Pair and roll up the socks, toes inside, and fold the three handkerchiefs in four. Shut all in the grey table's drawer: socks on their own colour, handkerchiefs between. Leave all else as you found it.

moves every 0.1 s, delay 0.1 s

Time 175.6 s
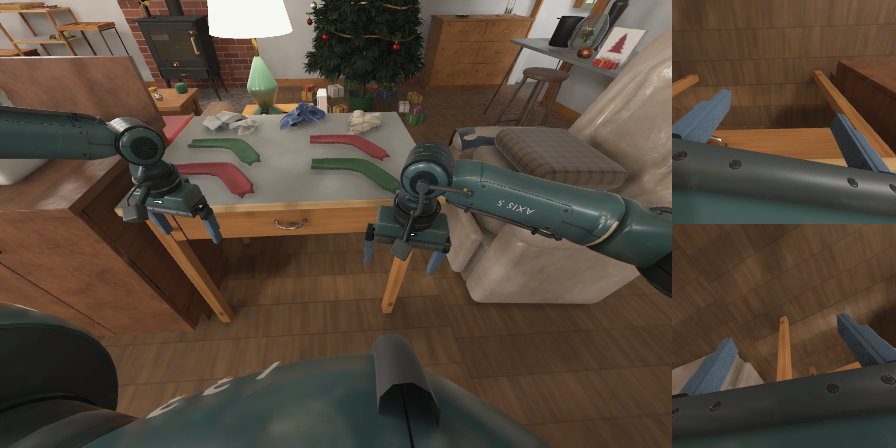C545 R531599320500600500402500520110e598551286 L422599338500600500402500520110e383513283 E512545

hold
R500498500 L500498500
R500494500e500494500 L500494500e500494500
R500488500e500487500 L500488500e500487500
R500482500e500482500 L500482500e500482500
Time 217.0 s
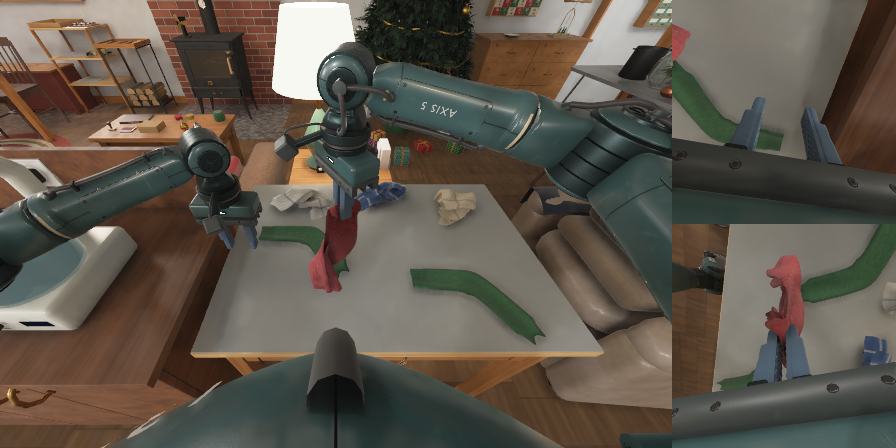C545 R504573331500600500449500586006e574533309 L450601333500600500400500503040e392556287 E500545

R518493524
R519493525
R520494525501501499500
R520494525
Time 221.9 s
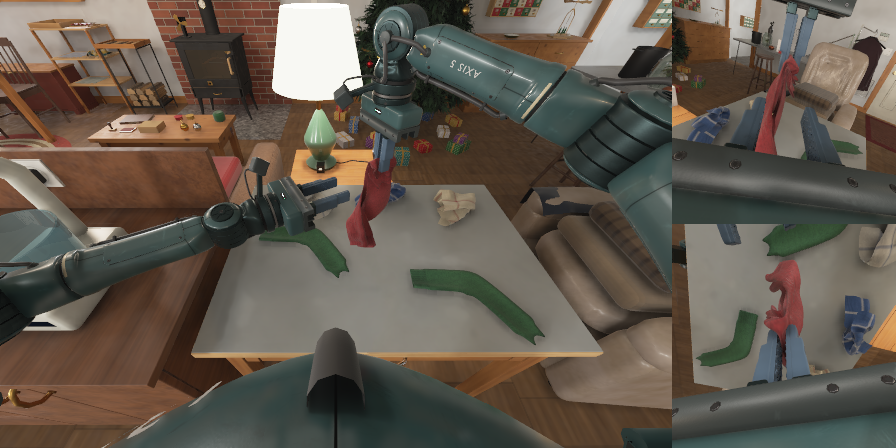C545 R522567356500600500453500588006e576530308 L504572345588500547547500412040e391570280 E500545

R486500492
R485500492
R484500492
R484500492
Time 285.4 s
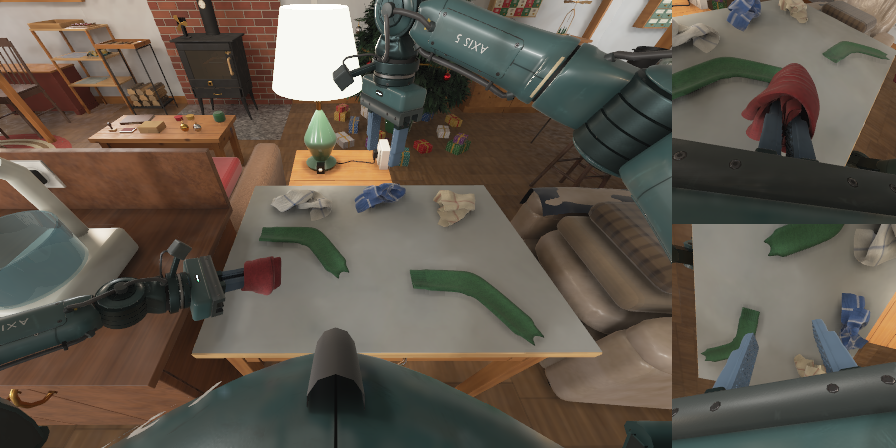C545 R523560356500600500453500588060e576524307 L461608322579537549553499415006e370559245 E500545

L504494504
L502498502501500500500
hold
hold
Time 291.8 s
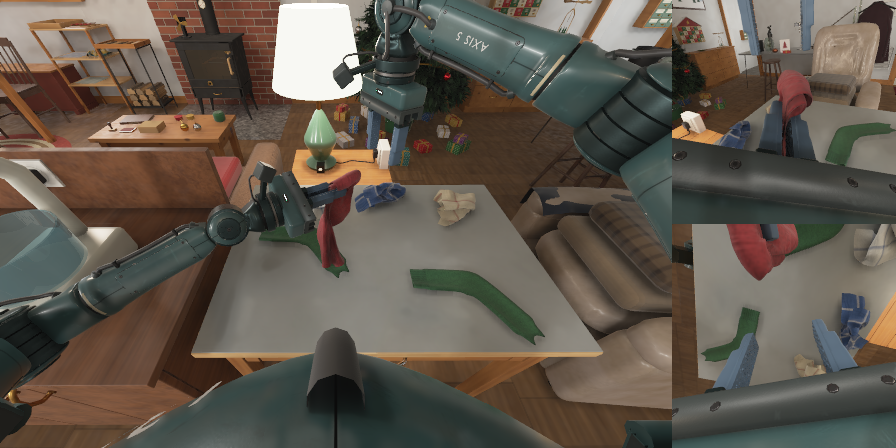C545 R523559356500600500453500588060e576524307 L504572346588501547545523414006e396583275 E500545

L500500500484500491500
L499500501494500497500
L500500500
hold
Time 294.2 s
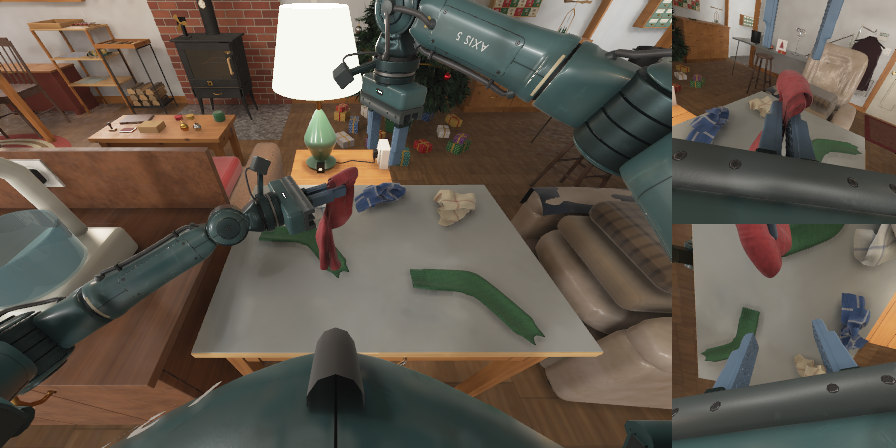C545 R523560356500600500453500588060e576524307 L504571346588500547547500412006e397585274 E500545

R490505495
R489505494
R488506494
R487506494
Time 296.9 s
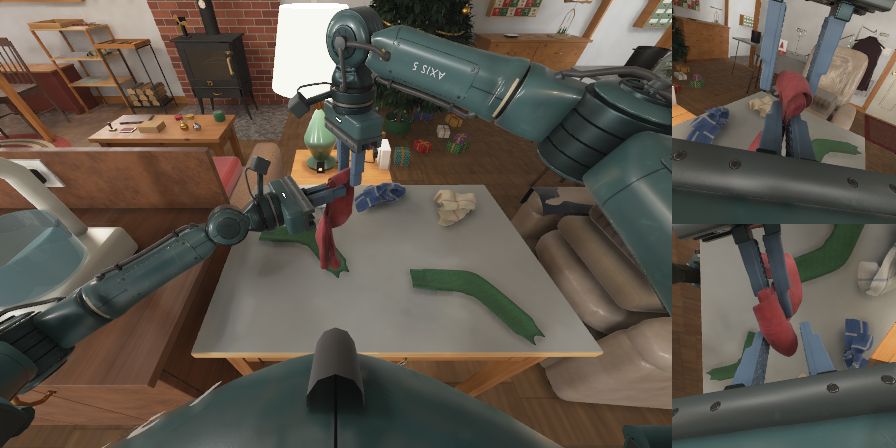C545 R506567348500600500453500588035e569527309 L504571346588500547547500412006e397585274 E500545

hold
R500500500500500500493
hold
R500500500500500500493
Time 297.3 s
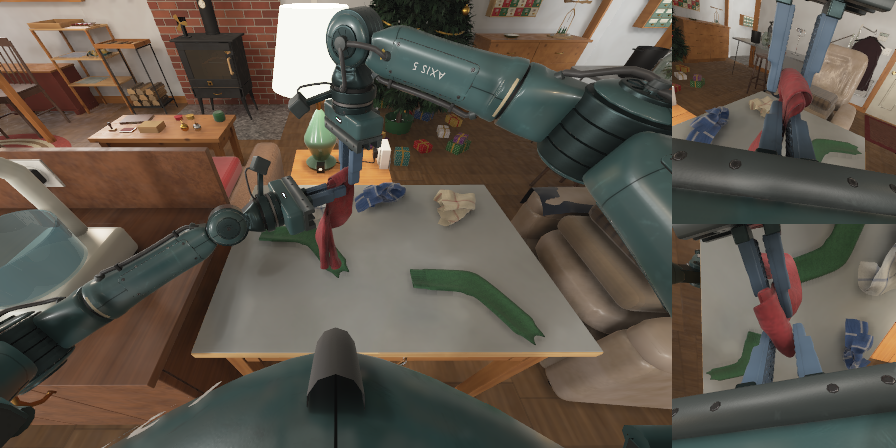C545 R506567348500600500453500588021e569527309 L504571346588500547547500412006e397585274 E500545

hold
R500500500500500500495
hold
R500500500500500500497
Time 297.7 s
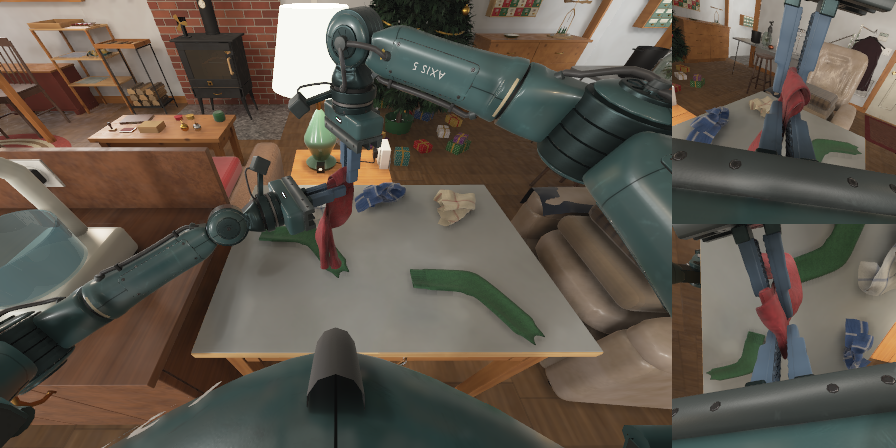C545 R507567348500600500453500588009e569527309 L504571346588500547547500412006e397585274 E500545

hold
hold
hold
R500500500500500500497
R500500500500500500504
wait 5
L500500500500500500528
hold
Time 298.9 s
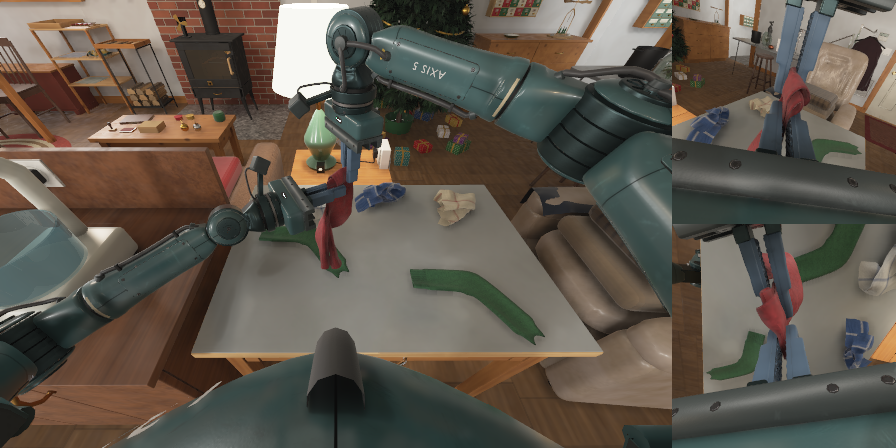C545 R507567348500600499453501588007e569527309 L504571346588500547547500412006e397585274 E500545

hold
hold
hold
hold
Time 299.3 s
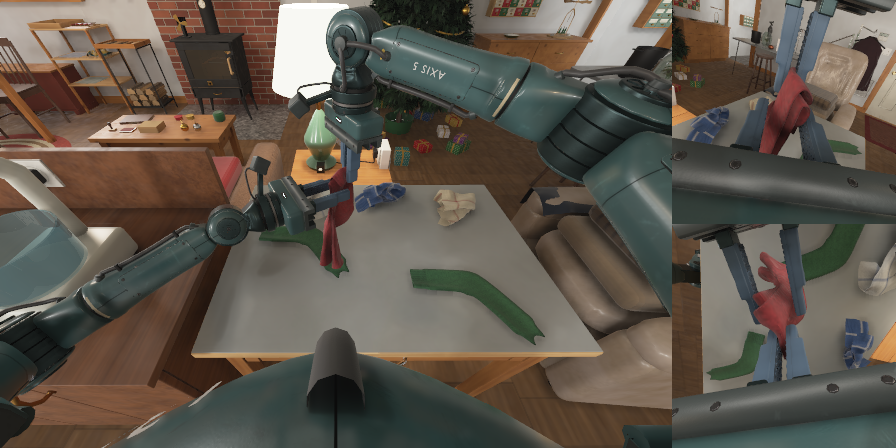C545 R507567348500600500453500588007e569527309 L504571346588500547547500412034e397585274 E500545

hold
hold
hold
R500501500
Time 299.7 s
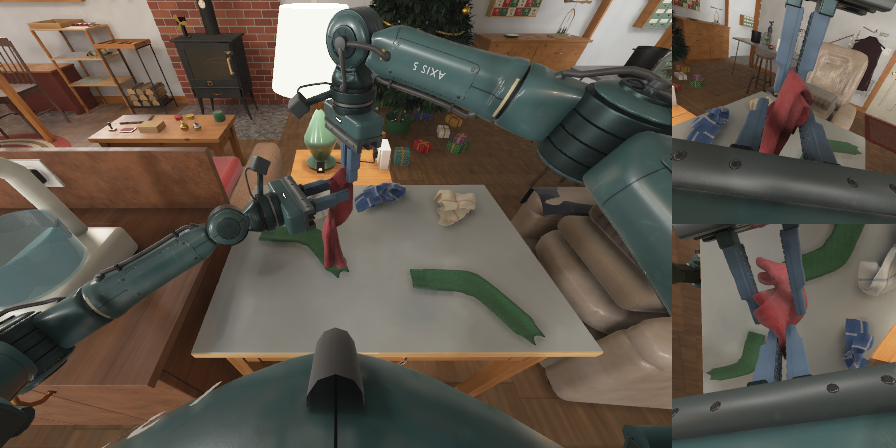C545 R507567348500600500453500588007e569527309 L504571346588500547547500412034e397585274 E500545

R500503500
R501505500
R501505500
R501506500
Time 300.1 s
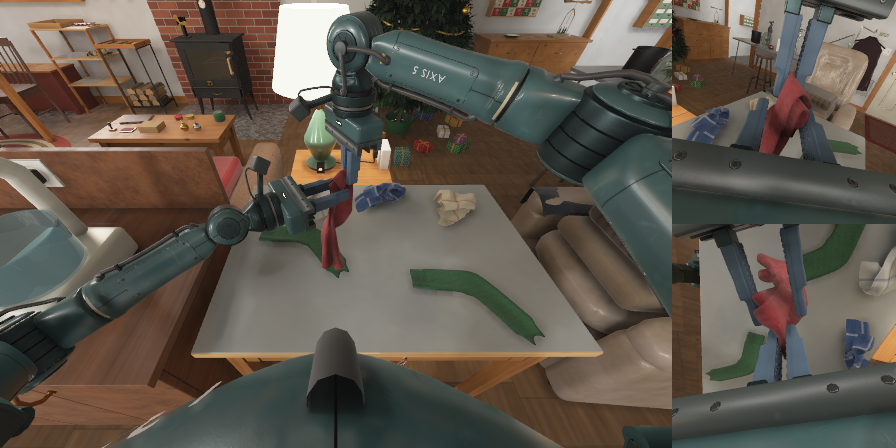C545 R507569348500600500453500588007e569528309 L504571346588500547547500412034e397585274 E500545

R501506501
R501505501
R500504500
hold
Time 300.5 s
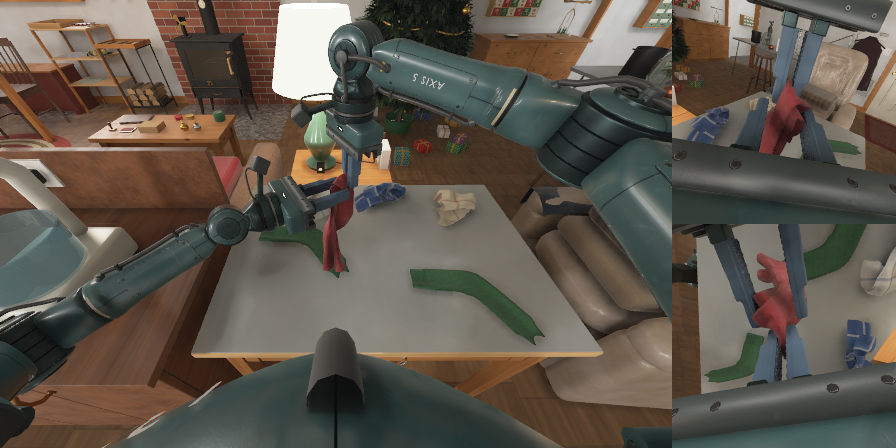C545 R507571348500600500453501588007e570529309 L504571346588500547547500412034e397585274 E500545

hold
hold
hold
hold
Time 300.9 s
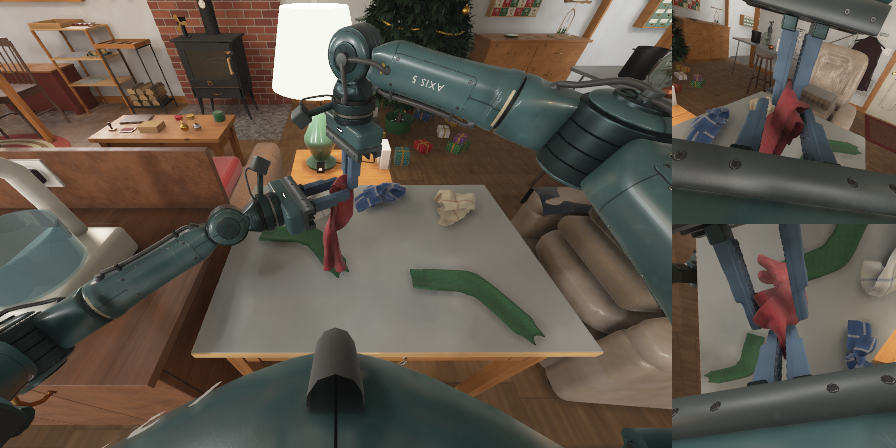C545 R507571348500600500453500588007e570530309 L504571346588500547547500412034e397585274 E500545

hold
hold
hold
hold
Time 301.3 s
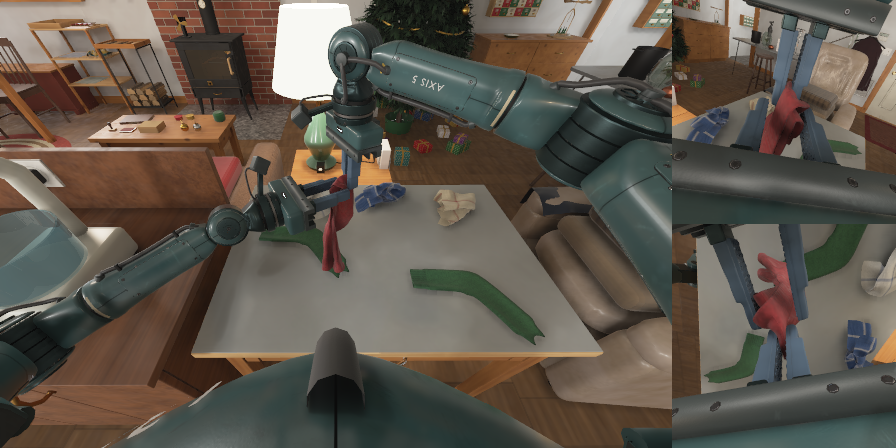C545 R507571348500600500453500588007e570530309 L504571346588500547547500412034e397585274 E500545

hold
hold
hold
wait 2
L500500500500500500493
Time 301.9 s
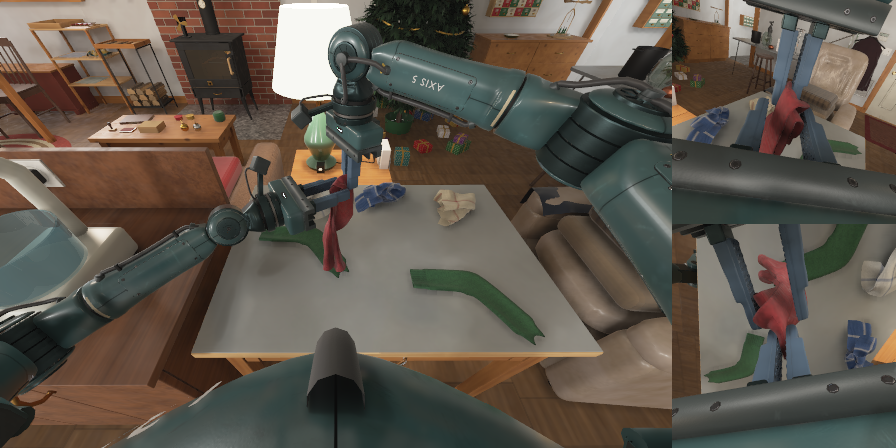C545 R507571348500600500453500588007e570530309 L504571346588500547547500412034e397585274 E500545

hold
L500500500500500500493
hold
L500500500500500500493
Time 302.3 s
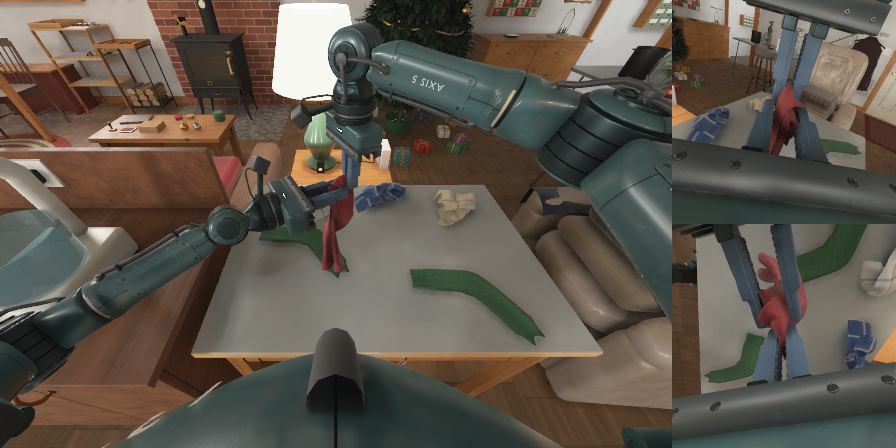C545 R507571348500600500453500588007e570530309 L504571346588500547547500412022e397585274 E500545

hold
L500500500500500500494
hold
L500500500500500500497
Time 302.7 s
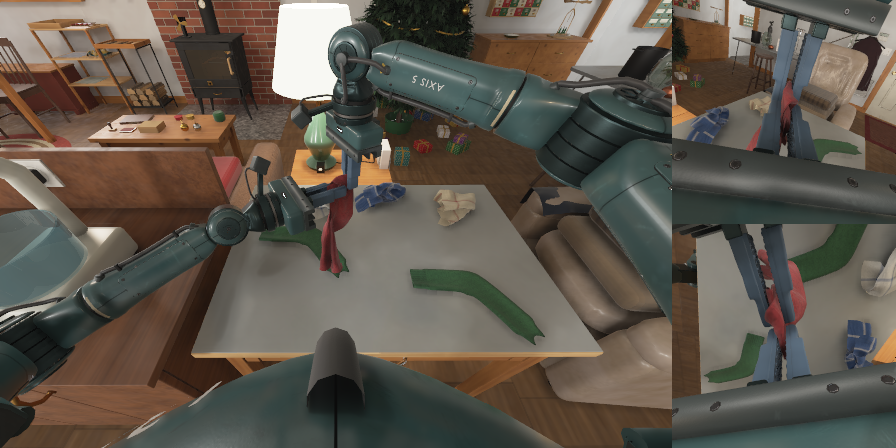C545 R507571348500600500453500588007e570530309 L504571346588500547547500412009e397585274 E500545

hold
hold
hold
L500500500500500500497
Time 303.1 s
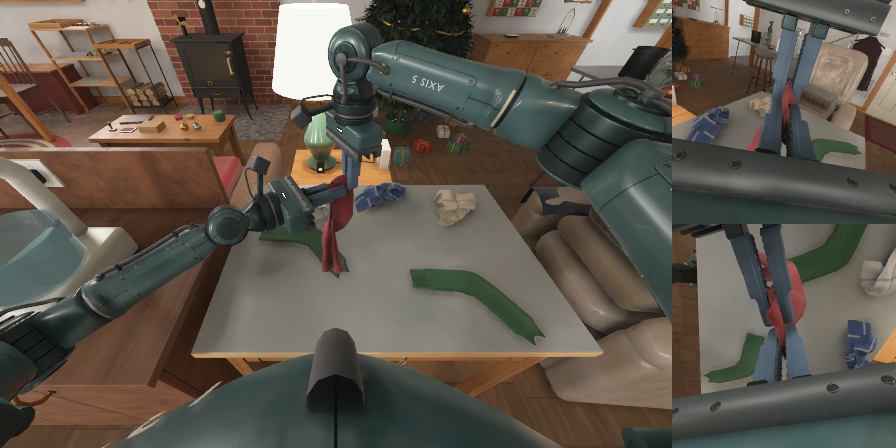C545 R507571348500600500453500588007e570530309 L504571346588500547547500412007e397585274 E500545

hold
hold
R500500500500500500540
R500500500500500500540
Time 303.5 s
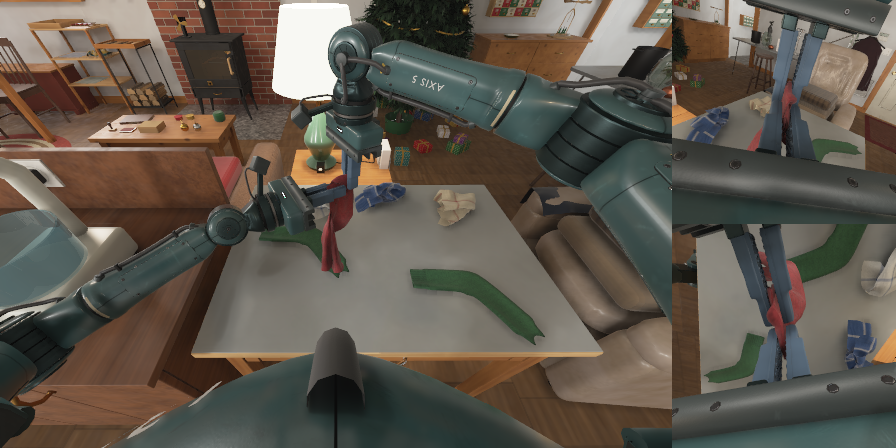C545 R507571348500600500453500588008e570530309 L504571346588500547547500412007e397585274 E500545

R500500500500500500537
hold
hold
hold
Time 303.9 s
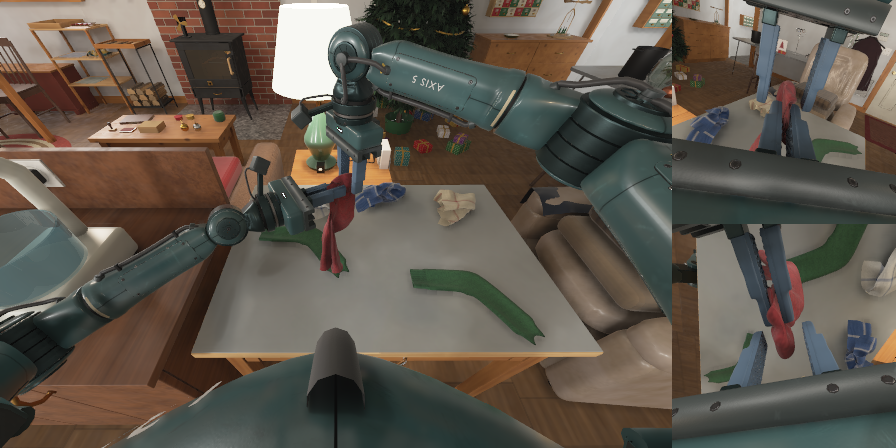C545 R507571348500600500453500588044e570530309 L504571346588500547547500412007e397585274 E500545

hold
hold
hold
hold
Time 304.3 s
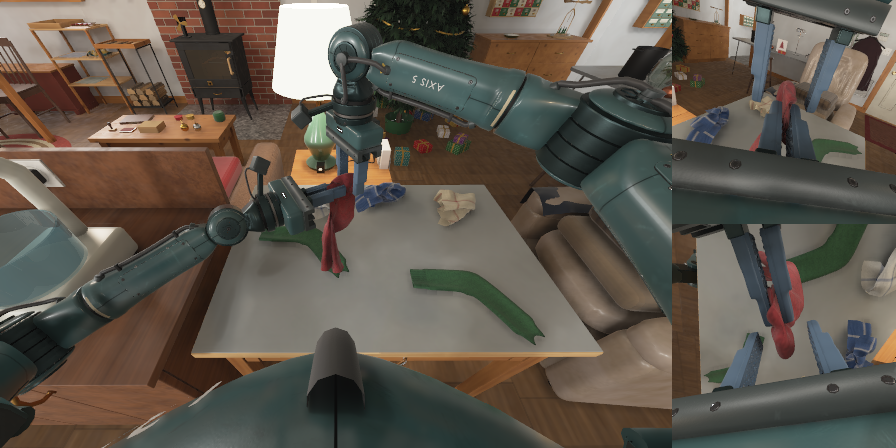C545 R507571348500600500453500588050e570530309 L504571346588500547547500412007e397585274 E500545

R501499501
R503498501
R505495502
R507493504
R509491506
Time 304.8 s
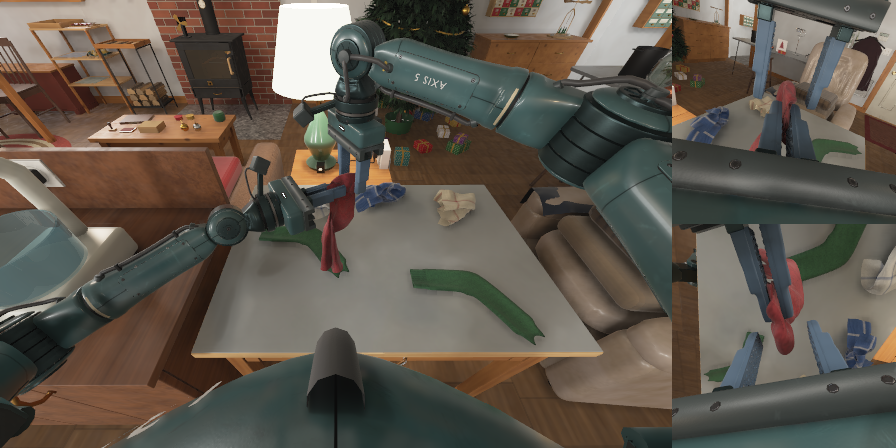C545 R508570349500600500453500588050e571529309 L504571346588500547547500412007e397585274 E500545

R511490506
R512490506
R512491506
R512491506
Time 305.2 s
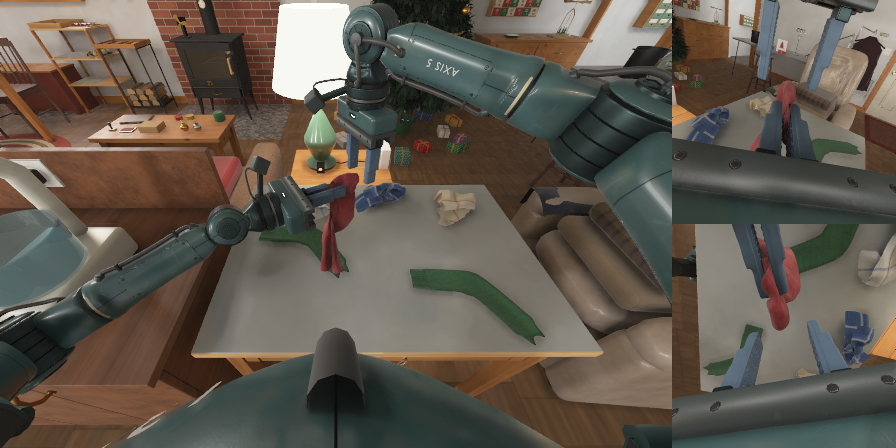C545 R513566352500600500453500588050e573527308 L504571346588500547547500412007e397585274 E500545

R513491507
R514490508
R514491508
R513492507
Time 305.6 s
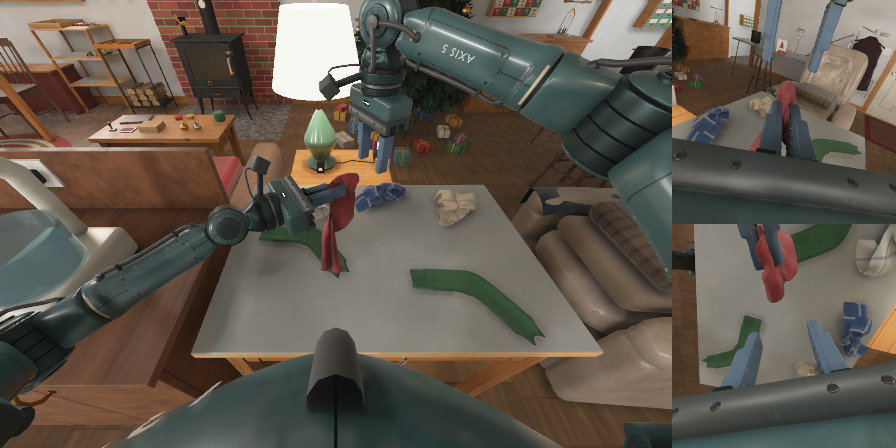C545 R518562354500600499453500588050e574525308 L504571346588500547547500412007e397585274 E500545

R510494505
R507495503
hold
R501499501
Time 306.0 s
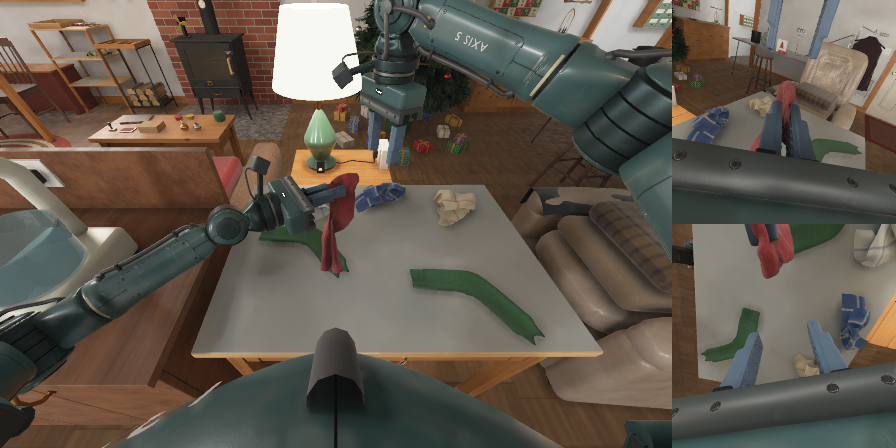C545 R523559357500600500453500588050e576524307 L504571346588500547547500412007e397585274 E500545

hold
hold
L500500500510500505500
L500500500521500511500
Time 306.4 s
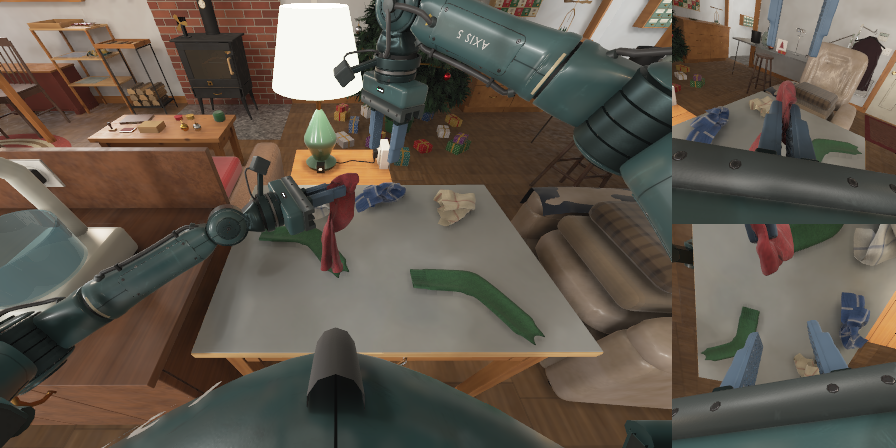C545 R523559357500600500453500588050e576524307 L504571346588500547547502412007e397585274 E500545

L500500500530500517500
L500500500537500520500
L500500500540500521500
L500500500540500522500
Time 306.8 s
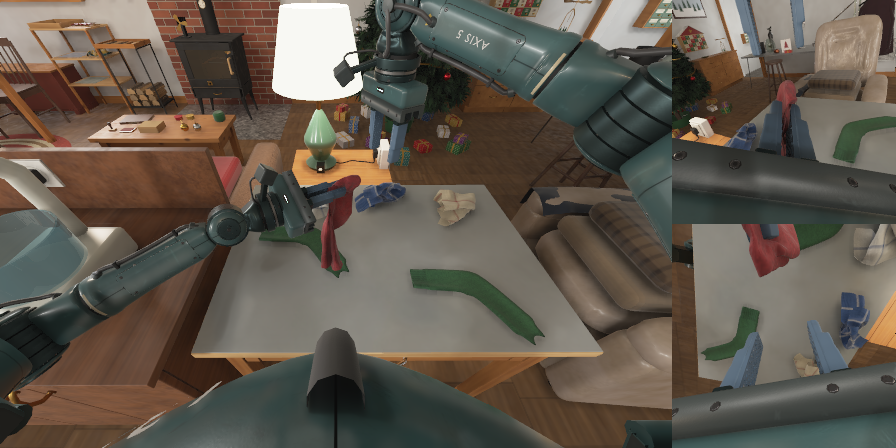C545 R523559357500600500453500588050e576524307 L504572346588500547540554426006e396582275 E500545

L500499500540501522500
L500499500541501522500e496491504
L500500501541500522500
L500501500540500522500e501502499
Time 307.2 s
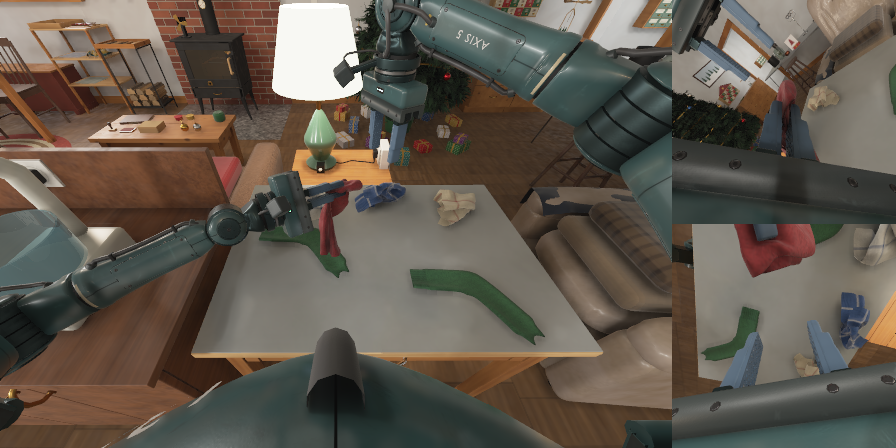C545 R523559357500600500453500588050e576524307 L504571346588500547518592465006e394578277 E500545

L500500500540500522500e501503498
L500500499540501522500e500499500
L500499500541501522500e500500500
L500500500541500522500
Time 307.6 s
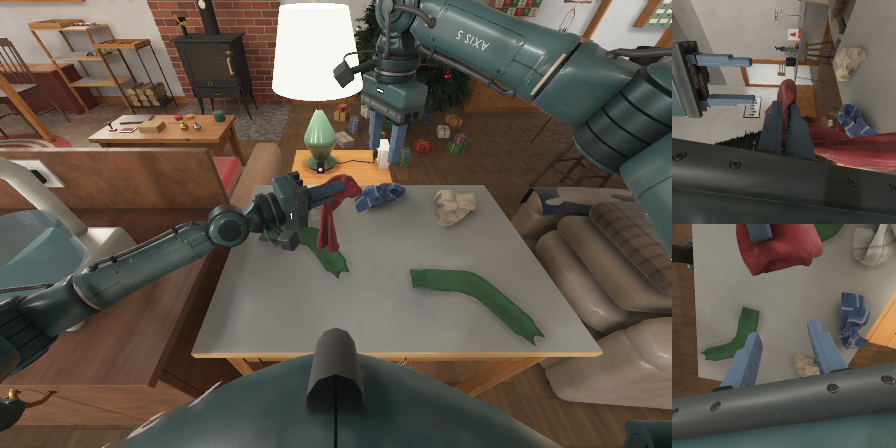C545 R523559357500600500453500588050e576524307 L504572346588500547483593532006e394579277 E500545

L500500500541500521500e501503499
L500499500541500521500
L500501500540500522500e501502499
L500500500541500522500e501501499
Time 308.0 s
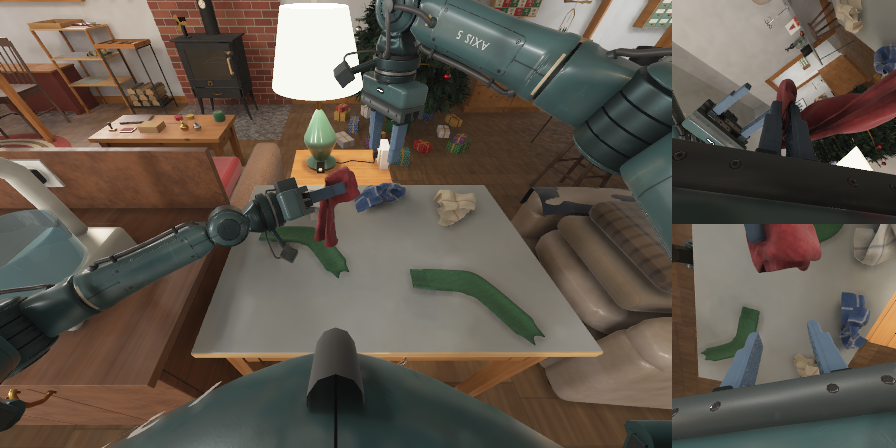C545 R523559357500600500453500588050e576524307 L504571346588500547459549577006e394579276 E500545

L500500500540500522500
L500500500540500522500e500501500
L500500500541501522500e501502500
L500500500541501522500
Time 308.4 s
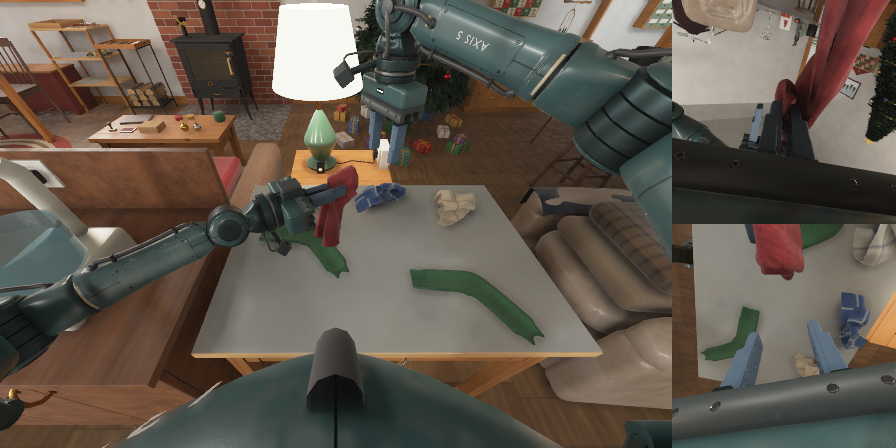C545 R523559357500600500453500588050e576524307 L504571346588500547453492588006e394579276 E500545

L500500500541500522500e501502499
L500500500541500522500
L500500500540500522500
L500500500539500521500e499499500
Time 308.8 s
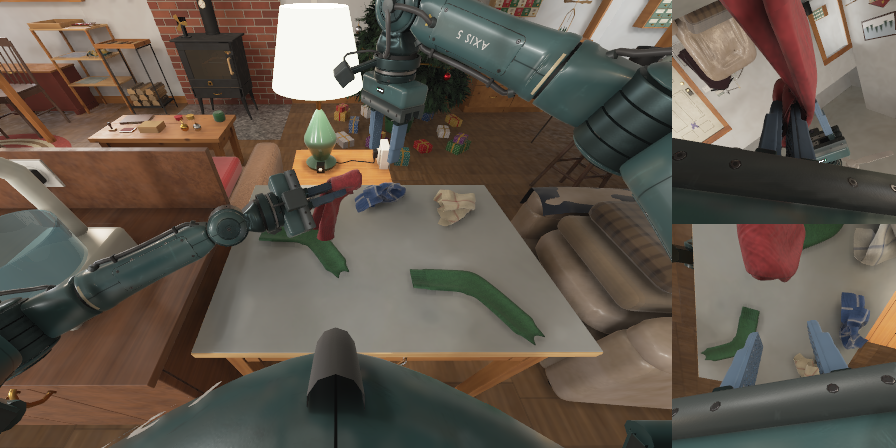C545 R523559357500600500453500588050e576524307 L504571346589500547467430563006e395579276 E500545

L500500500534500518500e502504498
L500500500526500514500
L500500500515500508500
L500500500
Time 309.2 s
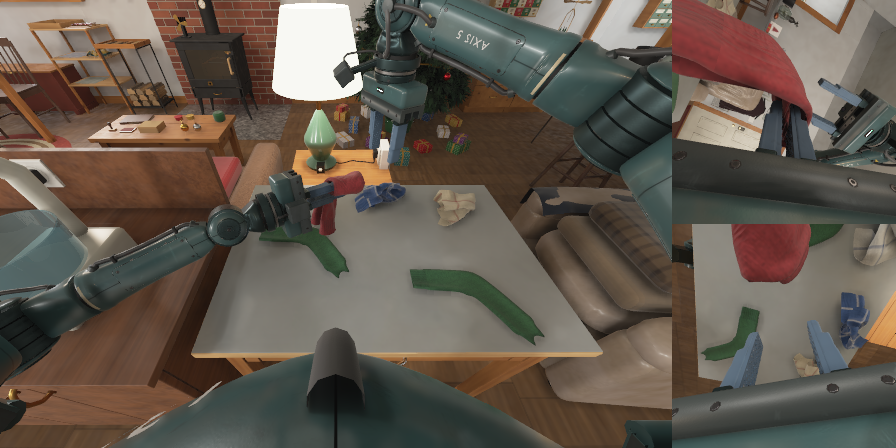C545 R523559357500600500453500588050e576524307 L504572346588500547490403520006e395579276 E500545

hold
hold
hold
hold
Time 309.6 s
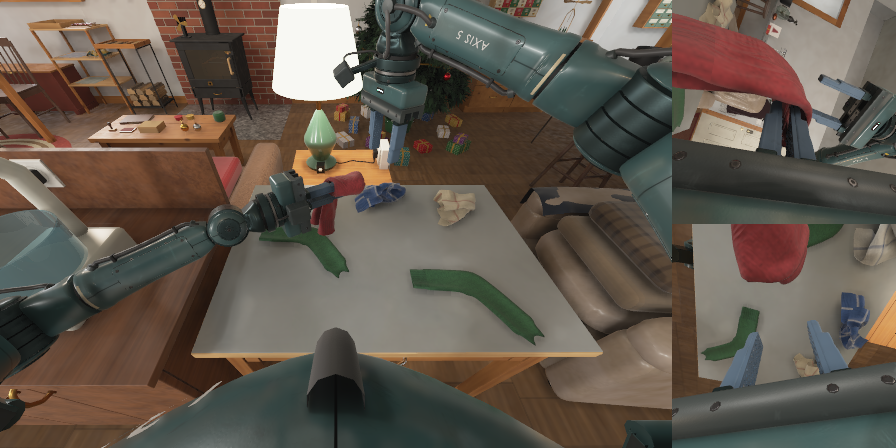C545 R523559357500600500453500588050e576524307 L504572346588500547492402516006e394579277 E500545

hold
hold
hold
hold
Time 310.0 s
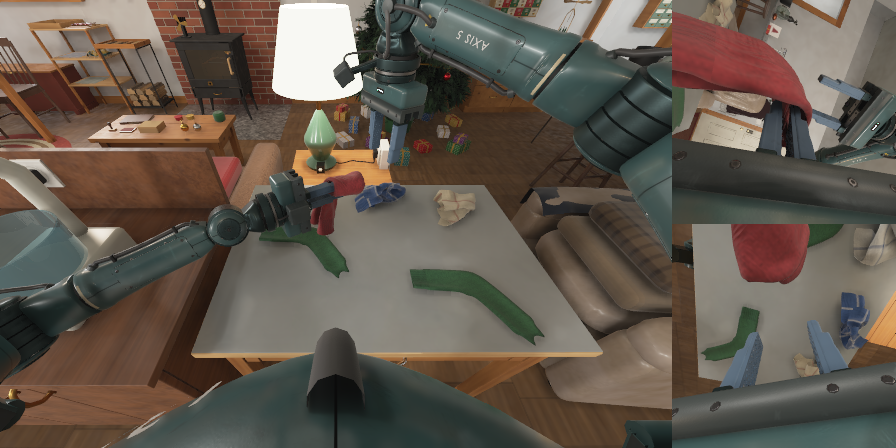C545 R523559357500600500453500588050e576524307 L504572346588500547492402516006e394579277 E500545

hold
hold
hold
hold
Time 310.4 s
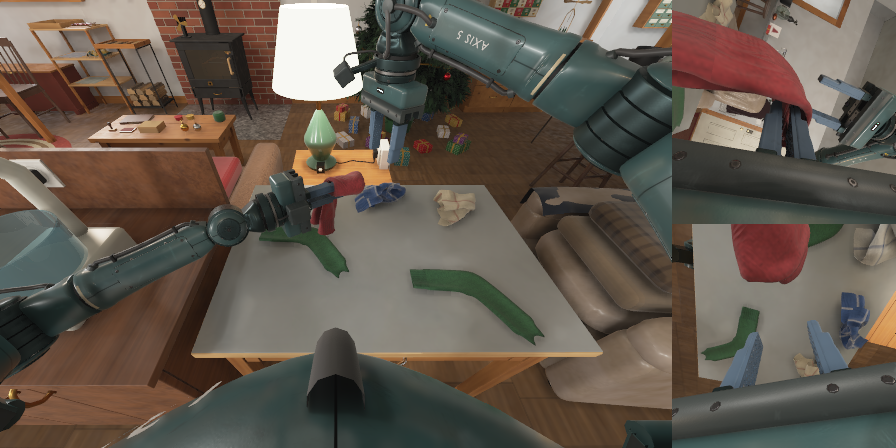C545 R523559357500600500453500588050e576524307 L504572346588500547492402516006e394579277 E500545

hold
L501500499
L502501498500501501500
L505501496500502502500e498492506
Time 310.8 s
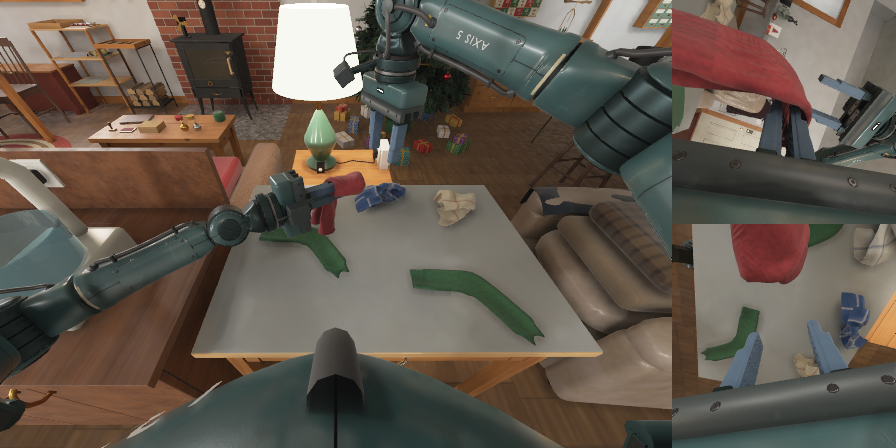C545 R523559357500600500453500588050e576524307 L504572345588500547492402516006e394579277 E500545

L506502495500503504500e496485509
L507504493499504505500e495480511
L506507492498504506500e494475512
L503509492498504507500e493471512
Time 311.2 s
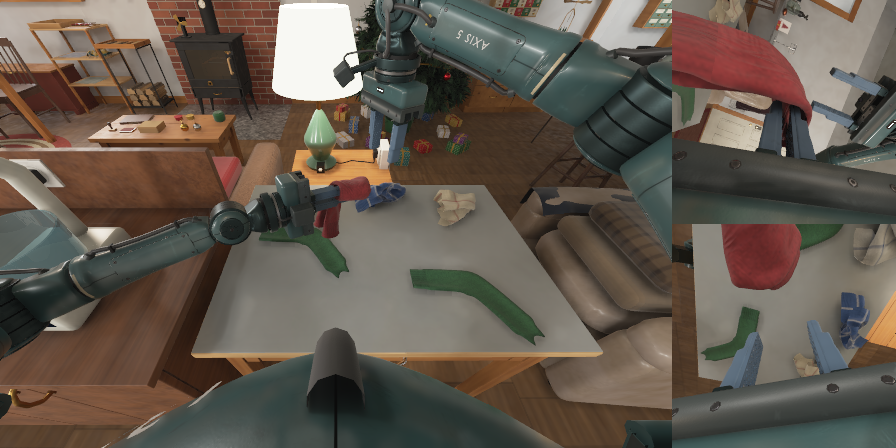C545 R523559357500600500453500588050e576524307 L507573343590506542499402518006e393574280 E500545

L499511493498503508500e493468511
L494513494497502509500e492466509
L489513496496501510500e491465506
L484513498496500509500e492464504
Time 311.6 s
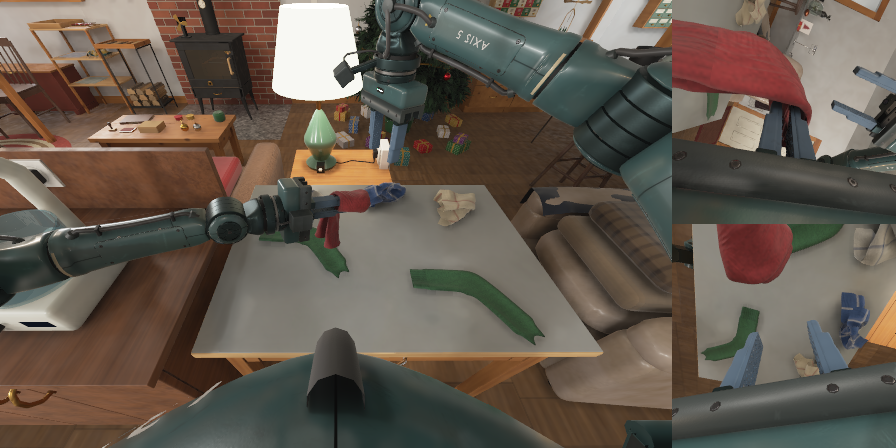C545 R523559357500600500453500588050e576524307 L505579340590521538513403522006e389557285 E500545

L480513500496499509500e491464501
Re500500499 L477512502496497508500e492466499
L476510503496497507500e492470497
Re500500499 L476508503497496506500e494473495
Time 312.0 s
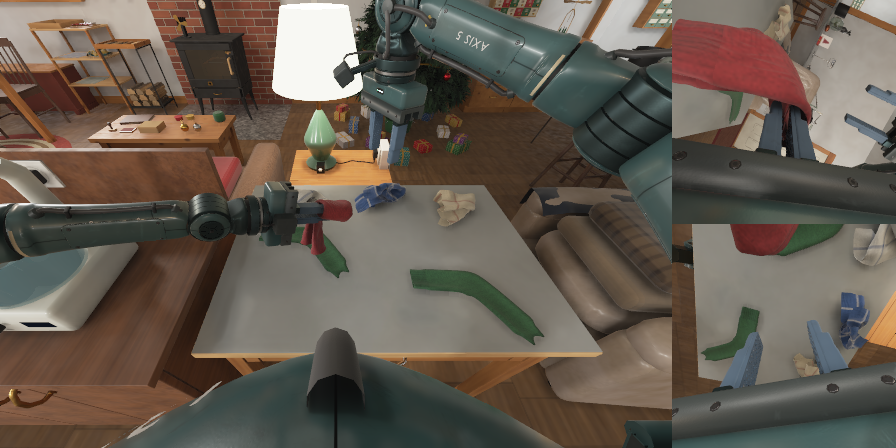C545 R523559357500600500453500588050e576524307 L496584340586532539522407528006e386546285 E500545

Re499500500 L478506503497496505500e494477495
Re499500500 L481505502497497504500e496482495
L486503502498497503500e496487496
L491502501e498493497
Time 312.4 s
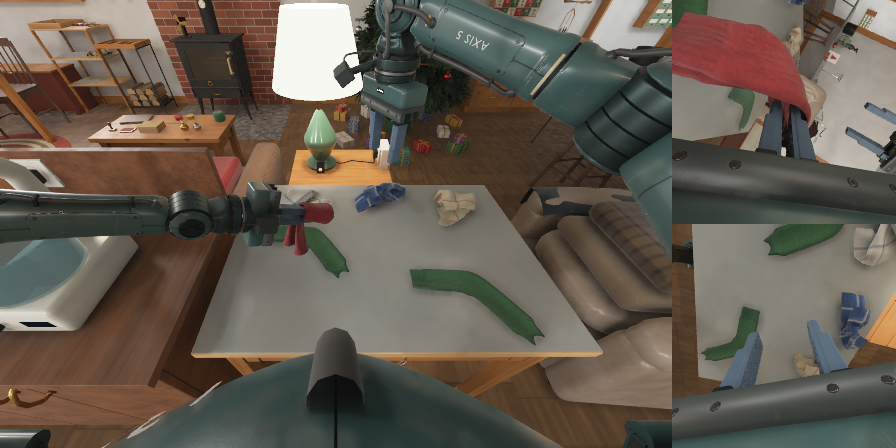C545 R523559357500600499453501588050e576524307 L487586341582539542526410533006e384536283 E500545

hold
hold
R500500500 L500500500
hold
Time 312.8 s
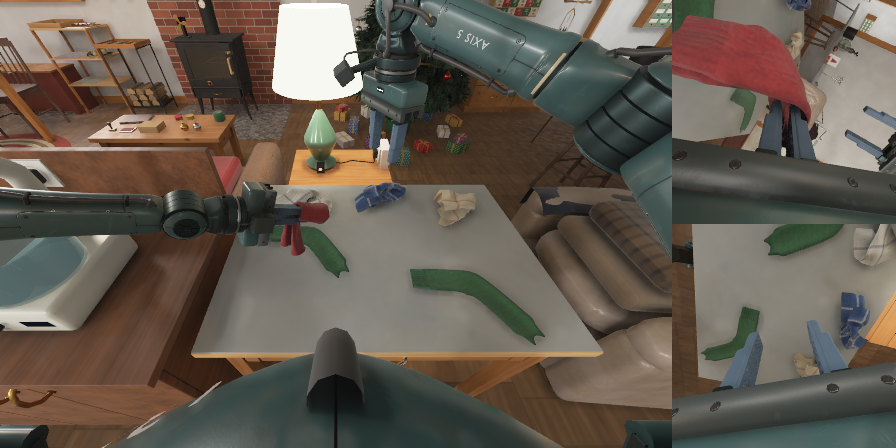C545 R523559357500600500453500588050e576524307 L486586342581540543527410534006e383534282 E500545

hold
hold
L500500500509505506500
L500500500520510512500
